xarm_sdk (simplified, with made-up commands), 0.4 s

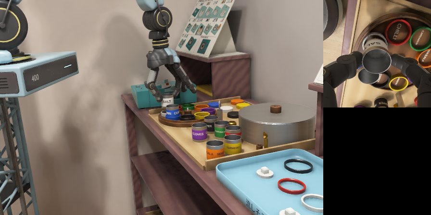R 463 339 106, 5 4 -100, 76 65 6, 41, tips 0 -34 176, 30 95 176, 0 30 178, -30 103 174. Camera 700 -925 402, -20 95 -26, 98 18 -7
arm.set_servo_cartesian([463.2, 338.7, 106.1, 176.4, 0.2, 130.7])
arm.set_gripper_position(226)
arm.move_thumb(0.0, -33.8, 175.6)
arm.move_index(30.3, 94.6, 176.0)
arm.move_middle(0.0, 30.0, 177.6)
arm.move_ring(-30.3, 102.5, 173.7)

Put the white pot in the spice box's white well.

arm.set_servo_cartesian([463.9, 338.3, 79.0, 176.3, 0.2, 130.7])
arm.set_gripper_position(145)
arm.move_thumb(0.0, -21.6, 172.7)
arm.move_index(30.3, 95.4, 175.3)
arm.move_middle(0.0, 13.2, 172.7)
arm.move_ring(-30.3, 107.5, 170.3)
